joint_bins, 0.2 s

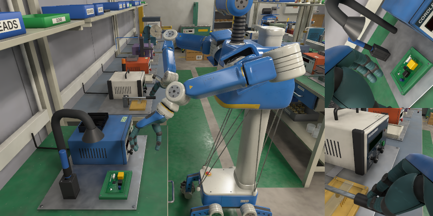R joints 89 50 -108 126 -128 102 22, 505 -201 87, 58 0 -81, -1 -100 0, 0, tips 15 40 124, 21 50 126, 5 44 121. L joints 62 117 -79 120 66 -37 35, 474 509 180, 4 25 -97, -100 0 -5, 59, tips 15 -10 125, 21 -84 125, 4 -84 125. Torso joints 588. Base. Camera 396 1168 655, 3 -90 -44, -100 -2 -2

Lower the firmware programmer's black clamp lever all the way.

131 131 130 131 131 130 127 0 128 128 128 128 128 128 128 128 128 128 129 128 129 128 128 128 158 128 128 128 128 128 128 128 128 128 128 128 128 128
